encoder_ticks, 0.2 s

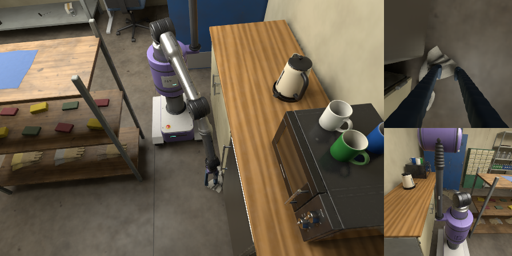R joints -20 108 50 -1 23 17, 706 249 42, -2 -1 -100, 7 -100 1, 46. Torso joints 40. Camera 1406 129 1933, -56 0 -83, 8 100 -5
1816,3280,2618,2041,2307,2244,46,40

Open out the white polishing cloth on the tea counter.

1817,3284,2619,2046,2294,2239,46,40
